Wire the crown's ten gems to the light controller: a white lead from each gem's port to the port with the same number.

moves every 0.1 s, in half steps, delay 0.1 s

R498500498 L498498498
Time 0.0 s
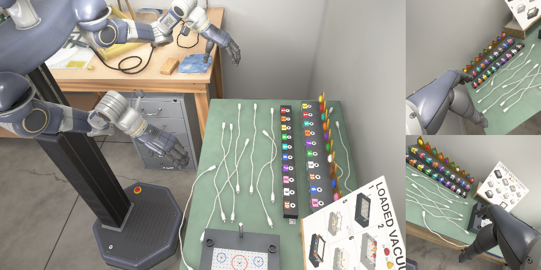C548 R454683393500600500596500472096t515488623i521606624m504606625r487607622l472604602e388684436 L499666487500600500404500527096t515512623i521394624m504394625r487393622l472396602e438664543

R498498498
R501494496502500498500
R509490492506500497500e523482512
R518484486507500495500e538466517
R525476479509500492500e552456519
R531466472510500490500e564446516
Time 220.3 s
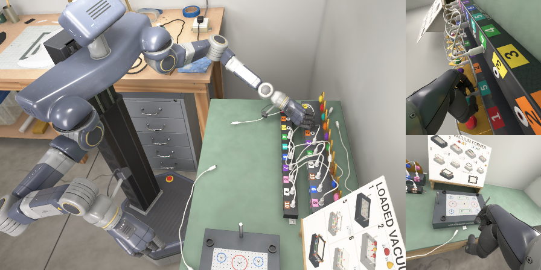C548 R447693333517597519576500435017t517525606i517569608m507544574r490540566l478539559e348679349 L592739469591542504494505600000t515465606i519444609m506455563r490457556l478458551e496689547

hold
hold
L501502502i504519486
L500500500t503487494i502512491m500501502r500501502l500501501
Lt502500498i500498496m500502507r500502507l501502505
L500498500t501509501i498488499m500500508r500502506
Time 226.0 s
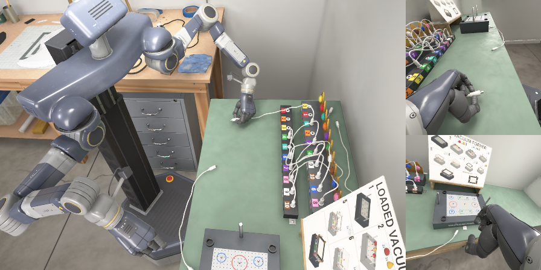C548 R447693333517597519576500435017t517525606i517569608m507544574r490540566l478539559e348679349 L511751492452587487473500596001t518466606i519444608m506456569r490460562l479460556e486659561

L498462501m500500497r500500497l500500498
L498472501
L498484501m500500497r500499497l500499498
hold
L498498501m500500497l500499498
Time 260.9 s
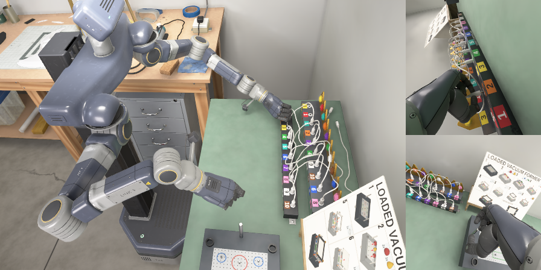C548 R496693363509597525595500469017t517525607i517569608m506543574r490540566l479539560e393668338 L572744486589546502494507600001t517466606i519445608m507455563r490457555l478458551e473698563

L498504500
Lt501494497i501507496
Lt502492496i502509495
Lt502491496i502510495
L498502502t502490495i502511494
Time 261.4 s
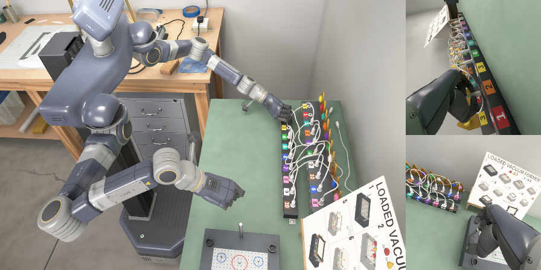C548 R495693363509597525595500469017t517525607i517569608m506543574r490540566l479539560e394668338 L572744486589546502494507600001t517466606i519445608m507455563r490457555l478458551e473698563

L498504502t502487493i502513492
L496508504t503482489i503518487r500500501
L494512506t503480488i502519487
L494518506
L496522506
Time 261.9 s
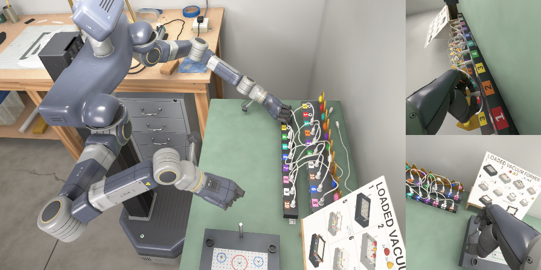C548 R495693363509597525595500469017t517525607i517569608m506543574r490540566l479539560e393668338 L571745486589545502494507600001t515465606i519445608m507455563r490457556l478458551e472700563

L498524506r500500499
L500526508
hold
hold
L500512506
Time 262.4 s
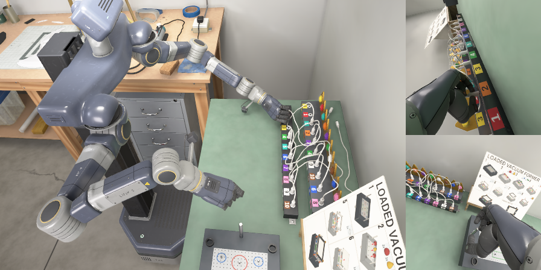C548 R495693363509597525595499469017t517525607i517569608m506543574r490540566l479539560e394668338 L571746486589545501495508600000t514465606i518444609m507455563r490457556l478458551e471701562

L500506504
L500504504
hold
hold
hold
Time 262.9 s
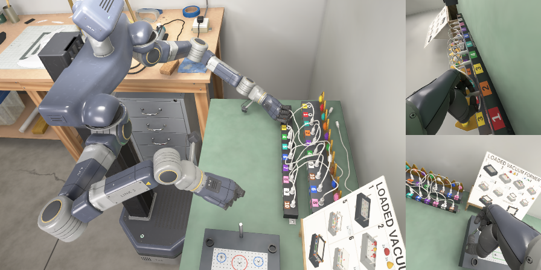C548 R495693363509597525595500469017t517525607i517569608m506543574r490540566l479539560e394668338 L571746486589546502494507600000t515465606i519445609m507455563r490457556l478458551e472700562

L500502504
L500496504t505483491i504517489
L498490504t504485492i504516490
L498486504i503515490
L498482502t502489494i503512493r500499500
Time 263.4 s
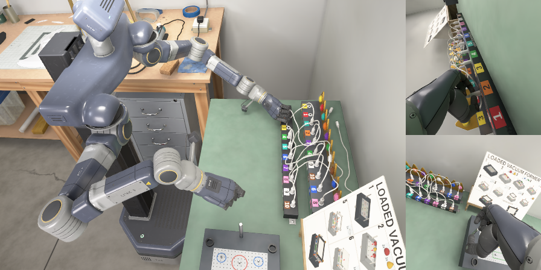C548 R496693363508597525595500469017t517525607i517569608m506543574r490540566l479539560e394668338 L571745486589546502494507600001t518465607i519445609m507455563r490457556l478458551e472698563

L498478502
L496476500t500487493i503513492
L496478500t500486492i503514491
Lt501488494i503512493
Lt501492496i502508495
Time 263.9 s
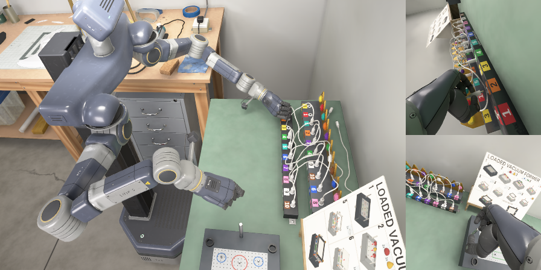C548 R495693363509597525595499469017t517525607i517569608m506543574r490540566l479539560e393668338 L571741486589545502494507600001t518466607i519445609m507455563r490457556l478458551e473696564

L500502502t501494497i502507496
hold
Lt501493497
L496498500i500507496
hold
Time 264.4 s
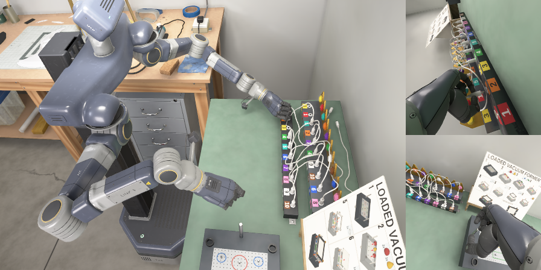C548 R495693363509597525595500469017t517525607i517569608m506543574r490540566l479539560e393668338 L571741486589546502494507600001t518466607i520445609m507455563r490457556l478458551e473696564

L496504500
L496510500
L498508500
L500504500
L508502500
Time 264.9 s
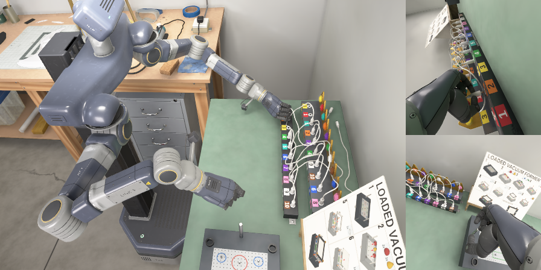C548 R496693363509597525595500469017t517525607i517569608m506543574r490540566l479539560e393668338 L571743486589546502494507600001t518466607i519445609m507455563r490457556l478458551e472697564

L516500497
L518498497
L516498499
L508498508
L498498510
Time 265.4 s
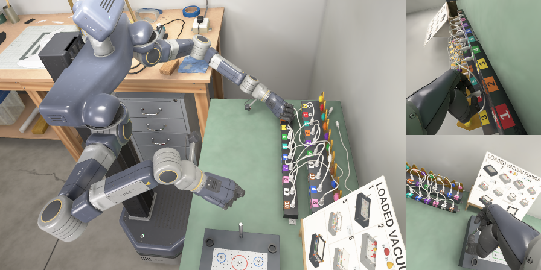C548 R496693363508597525595500469017t517525607i517569608m506543574r490540566l479539560e393668338 L575743486589546502494507600001t517466607i519445609m507455563r490457556l478458551e475696562

L494498498
L491498482
L484498491
L478496509
L483496513
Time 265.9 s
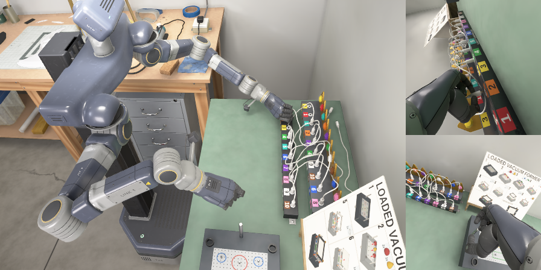C548 R496693363508597525595500469017t517525607i517569608m506543574r490540566l479539560e393668338 L572743485589546502494507600001t517466607i519445609m507455563r490457556l478458551e473697563

L492496506
hold
hold
hold
hold
R512510533488488495500t501504500i501496500
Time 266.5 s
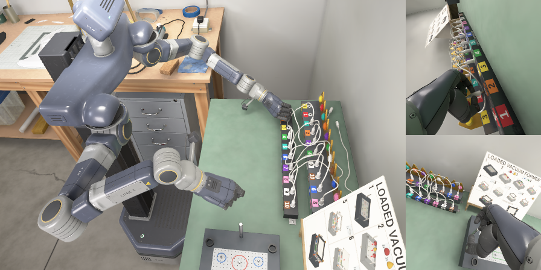C548 R496693363508597525595500469017t517525607i517569608m506543574r490540566l479539560e393668338 L571743486589546502494507600001t517466607i519445609m507455563r490457556l478458551e473697564

R529524567473476489500t501512500i502488500e542494492
R540534590465468484500i501489500e560494489 Le502502498
R545540600459462482500t500503498i500497498m500500499r500500499l500500499e578498490 Le502500498
R545542604455458480500t500495499i500497499m501500500r499500500l501500500e594502496 Lt502492496i501506497e504498498
R543540602455458478500t500498500i500498500r499500500e602506501 Le502496500
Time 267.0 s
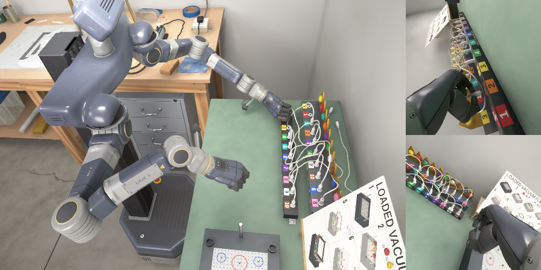C548 R506702382517599499599483498002t518534606i518560607m506543574r490540566l479539559e411667336 L572743486589546502494507600001t518466607i519445609m507455563r490457556l478458551e473697564

R541540600455458478500m500500501r500500501e607514509
R541538596455458478500t500503500e611518521
R541540594455458478500t500504500e610524531
R541540594455458478500t500506497i501494497m500500499r500500498l500500499e606520537
R541540594455458478500t500502500i500499500m500501500r500500499l499500500e602516545
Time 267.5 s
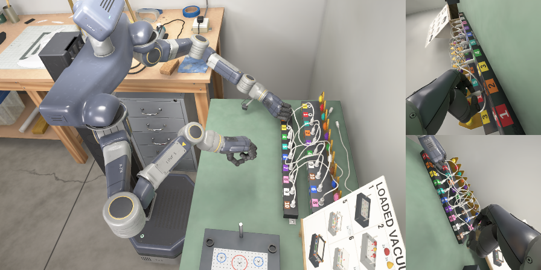C548 R518713408542586471585474545000t518535606i518557608m506543574r490540567l479539560e441671342 L572743486589546502494507600001t518466607i519445609m507455563r490457556l478458551e473696564

R541542594457458478500t500502499i500497499m500501499l500500499e597516555
R543544594457458478500t500499501i500503501m500500501l500500501
R545544596455458480500i500502501
R547546596457460480500m500500501
R553546594461462482500e572508583
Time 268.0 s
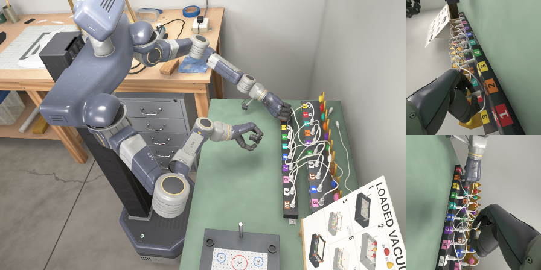C548 R532724434570560461556488582000t518537606i519557608m506543574r490540566l479539560e465676360 L572743486589546502494507600001t518466607i519445609m507455563r490457556l478458551e473696564

R568546577473474487500e560506577
R581542556486486493500
R582532534494494496500
R573522519
R560510503
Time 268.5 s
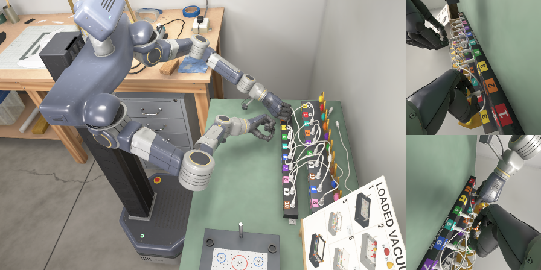C548 R552735451581547464540501592000t518536606i519557608m506544575r490540566l478539560e477679378 L572743486589546502494507600001t518466607i519445609m507455563r490457556l478458551e473696564

R550502494e509498518
R536498490e507494512
R524498493e502500506
R518498495e502500506
R516498495e502496504
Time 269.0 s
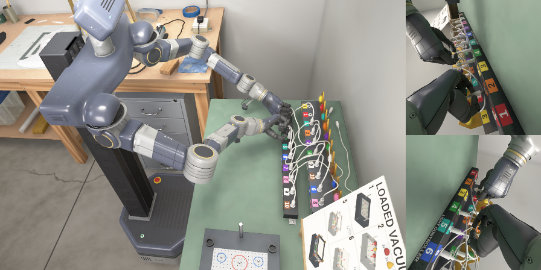C548 R563736451581547464540501592000t518536606i519557608m506544575r490540566l478539560e479679381 L572743486589546502494507600001t518466607i519445609m507455563r490457556l478458551e473696564

R514496495
R512498495
R506498498
hold
hold
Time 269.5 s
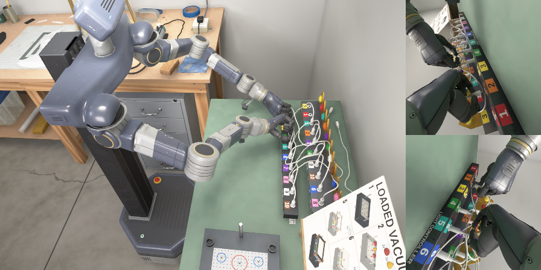C548 R566736450581547465540500592000t518536606i519557608m506544575r490540566l478539560e479678382 L572743486589546502494507600001t518466607i519445609m507455563r490457556l478458551e473696564

R500498498
hold
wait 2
L498500498
Ri499500500 L498502498
L498504498
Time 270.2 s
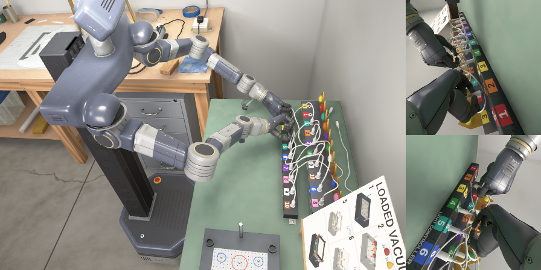C548 R566736450581547465540500592000t518536606i519557608m506544575r490540566l478539560e479678382 L572743486589546502494507600001t518466607i519445609m507455563r490457556l478458551e473697564

L498504500
L498504500
L498504500
L498504498
Lt502491496i501508496
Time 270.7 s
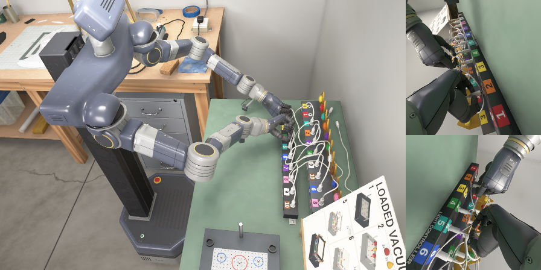C548 R566736450581547464540500592000t518536606i518557608m506544575r490540566l478539560e479678382 L572744486589546502494507600001t518466607i519445609m507455563r490457556l478458551e472698563

Lt503490495i502509495
Lt503489494i502510494
Lt502488494i502511494
L498504498t503483491i504516490
L496510496t503479488i504519487
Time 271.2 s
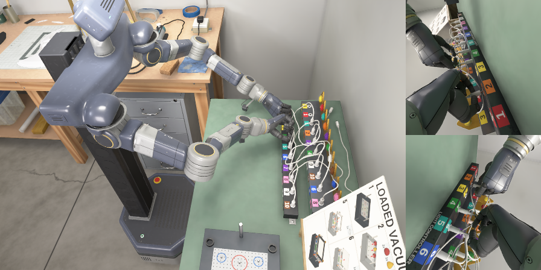C548 R566736450581547465540500592000t518536606i518557608m506544575r490540566l478539560e479678382 L572744486589546502494507600001t518466607i519445609m507455563r490457556l478458551e473698563

L496514496i504519486
L496518498t504479487
L498522498
L498524500
L498522500
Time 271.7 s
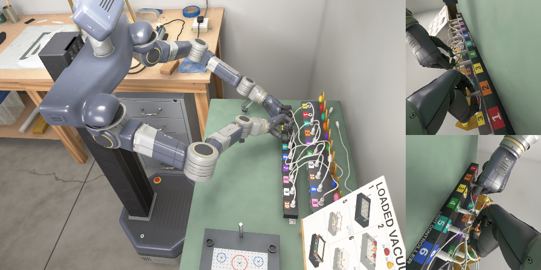C548 R566736450581547465540500592000t518536606i518557608m506544575r490540566l478539560e479678382 L571746486589545502494507600000t516465606i519445609m507455563r490457556l478458551e472700562

hold
L498514500t504480489
R500500500 L498504498
L498500498
hold
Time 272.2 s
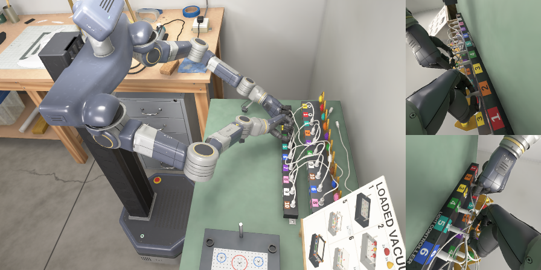C548 R566736450581547465540500592000t518536606i518557608m506544575r490540566l478539560e479678382 L571746486589546502494507600000t516465606i519445609m507455563r490457556l478458551e472700562

hold
R460492502504498500500 L498498498t503484491i504515490
R422484504508498500500 Lt501494497i501506497
R400464493516504503500e471500445 L498496498t500501500i500499500
R395440479526512509500e465486436 Lt500502500i500498500
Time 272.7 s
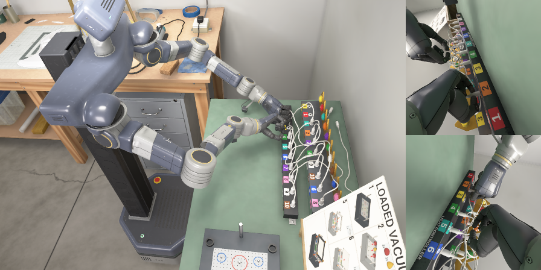C548 R553732450580550468540495591000t518536606i518557608m506544575r490540566l478539560e475679374 L571746486589546502494507600001t517466607i518444609m507455563r490457556l478458551e472699563

R396424467535520512500e459484434 L498494498t500504501i500497500
R404420457539526514500e453486432 L494492498t500505501i500496500
R413426438541530518500e441490429 L484488497t499510499i498486499m500501505r500502503l501502502
R422434418541534520500e426494425 L472484497t500508500i499489499m500502507r500501503l500501503
R435446397541540520500e412494424 L460478498t500503499i499493499m500502507r500502506l501502506
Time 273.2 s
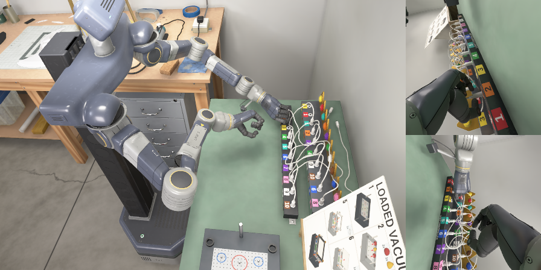C548 R527714436564571472563472573000t518536606i518557608m506544575r490540566l478539560e460676355 L568744485589546502494507600017t516476607i517432608m507456567r490458558l478459553e470699564

R446458384541542522500e398492427 L450470498m500500506r500501503l500501503e473498523
R452462380543544524500e387488433 L448464498m500500504l501502503
R452464378543546526500e383484447 L448460500m500500503r500500502l501501503
R452464378543546528500e376480454 L450446508494494506500
R454464378543546528500e376480468 L451430516489486513500r500500502l500500502
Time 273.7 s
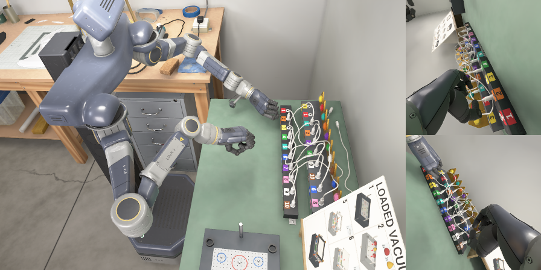C548 R513704404536592485591469528000t518536606i518557608m506544575r490540566l478539560e428672338 L555733486588547503492508599017t516476606i517431608m507457574r490459563l479461558e463696572

R454466378543544528500e385482485 L443412527483480517500r500500502
R452466378541544528500e392486493 L436402535477474521500
R452468382541542526500e410496502 L436408547471466527500r500500502
R455470390539538524500e426500506 L445422559468460534500r500501501
R462476408533532518500e444502507 L459444564464458536500r500501501
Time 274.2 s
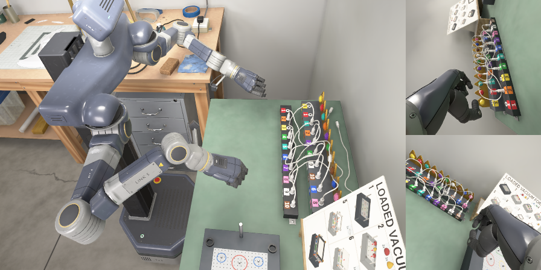C548 R500696373512598514598491481000t518536606i518557608m506544575r490540566l478539560e400671336 L538711497573567512462525589017t516476606i517431608m507457574r490459566l479461559e452684582

R471480427525524513500e460500506 L471460565464456538500
R482490461514512507500e484498505 L475468565464454538500
R493496488 L477468563462454536500
L477470565462456536500e469474512
L477472567464456538500e467468516
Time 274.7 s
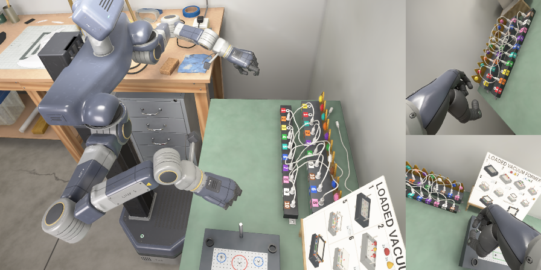C548 R496693363508596525595500470000t518536606i518557608m506544575r490540566l478539560e395671337 L530703514540591507421531554017t516476606i517431608m507457574r490460566l479461559e442678587

L477470567464456538500
L475470565464456536500
R498500500500502500500 L475474565466458536500
L475476565468460534500
L479478555471466527500e472480505
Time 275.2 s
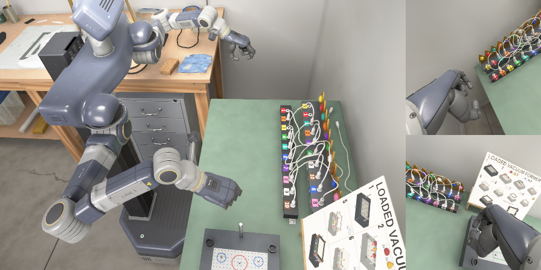C548 R496693363508596525595500469000t518536606i518557608m506544575r490540566l478539560e395671337 L522696531509598484401510509017t516476606i517431608m507457574r490460566l479461559e433673589

L482482543477474521500e480482503
L489488527489486513500
L496496510496496506500
L498500502
hold
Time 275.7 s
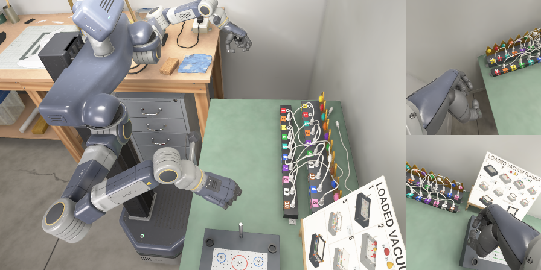C548 R496693363508597525595500469000t518536606i518557608m506544575r490540566l478539560e395671337 L520693537500597474400499497017t516476606i517431608m507457574r490460566l479461559e430671589

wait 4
R498500498 L498500498
hold
hold
hold
B500500497
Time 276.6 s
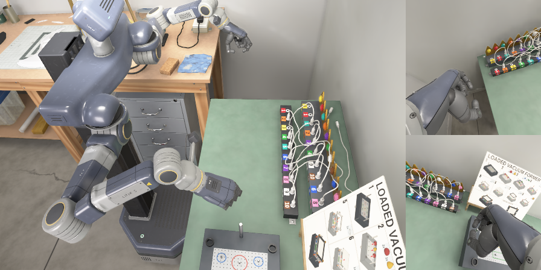C548 R496693363508597525595500469000t518536606i518557608m506544575r490540566l478539560e395671337 L520693537500597474400500497017t516476606i517431608m507457574r490460566l479461559e430670589

B500501490
B501503479
B501505467
B502506457
B502506448
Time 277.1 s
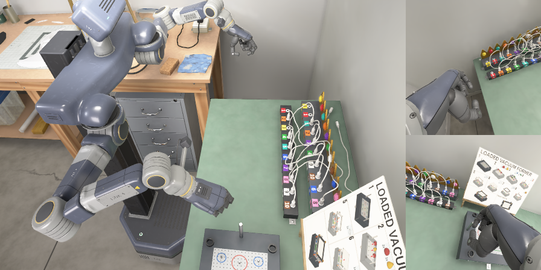C548 R486693356511597524592500460000t518536606i518557608m506544575r490540566l478539560e384671340 L527693527498597474400500506017t516476606i517431608m507457574r490460566l479461559e443671588

B502507440
B502509433
B503510427
R499498502 B503509424
B503509422
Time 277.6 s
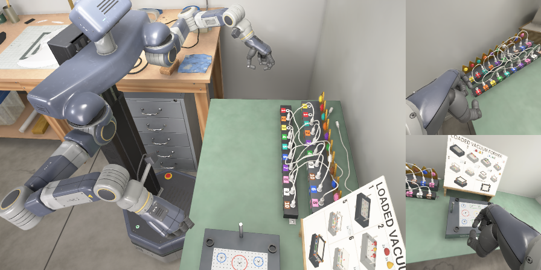C548 R458693342516597520578500438000t518536606i518557608m506544575r490540566l478539560e354671352 L540693496491597475405500532017t516476606i517431608m507457574r490460566l479461559e475670576

B503510422
B503510423
B503509427
B503509432
B502508438
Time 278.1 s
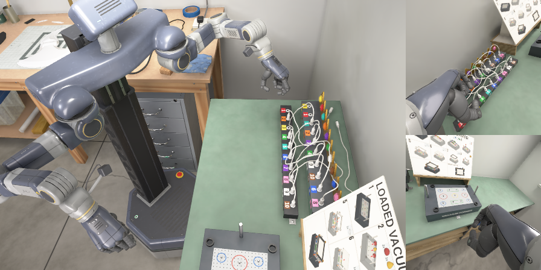C548 R423693334521597515558500418000t518536606i518557608m506544575r490540566l478539560e327671374 L546693460485597479418500557017t516476606i517431608m507457574r490460566l479461559e506670555

B502507445
B502506454
B501505464
B501503475
B501501486
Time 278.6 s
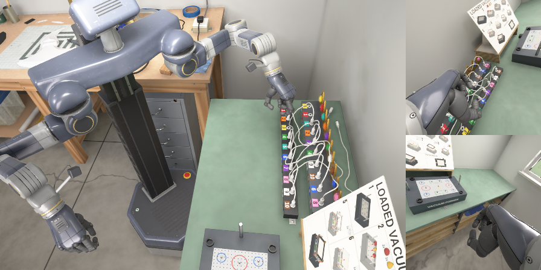C548 R403693335524597511544500410000t518536606i518557608m506544575r490540566l478539560e314671389 L545693439482597482428500569017t516476606i517431608m507457574r490460566l479461559e520670539

hold
hold
hold
hold
E507499
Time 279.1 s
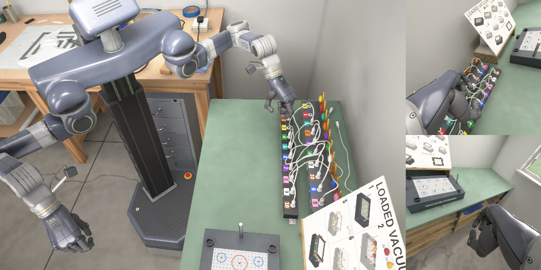C548 R402693335524597511543500410000t518536606i518557608m506544575r490540566l478539560e314671390 L544693438482597482429500570017t516476606i517431608m507457574r490460566l479461559e521670538

E529496
E562492
E594488
E613485
E615485
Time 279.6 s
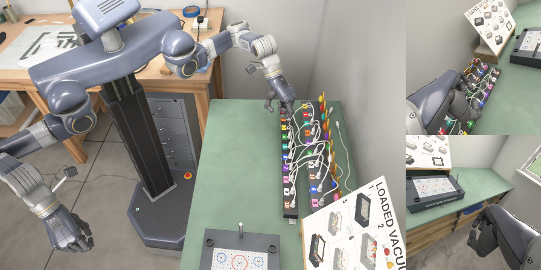C548 R402693335524597511543500410000t518536606i518557608m506544575r490540566l478539560e314671390 L544693438482597482429500570017t516476606i517431608m507457574r490460566l479461559e521671538

E597487
E564491
hold
hold
hold
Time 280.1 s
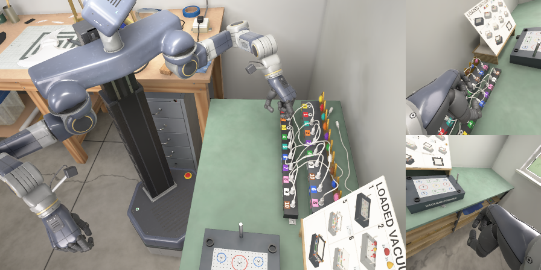C548 R402693335524597511543500410000t518536606i518557608m506544575r490540566l478539560e314671390 L544693438482597482429500570017t516476606i517431608m507457574r490460566l479461559e521670538

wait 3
Lt501500500
Lt508495502i499494503m499500504
Lt532480502i499472509m498495524r500502510l500500504
Lt546461492i501445502m497458550r497481544l498496524
Lt541446478i508440489m499405534r493432551l489466544
